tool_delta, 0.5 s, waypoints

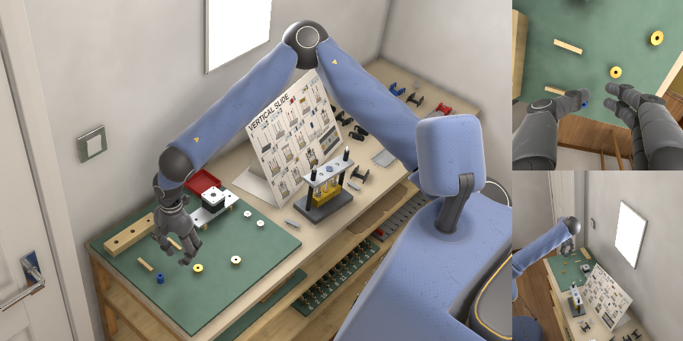R -139 1386 1136, 6 100 -2, 90 -7 -44, 24, tips 0 -25 176, 15 22 177, -15 21 177. Base. Camera 2334, 4 68 73, 100 -6 0

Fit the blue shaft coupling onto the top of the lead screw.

R445468516501500494501t500500500i500501501m500501500 B500500500
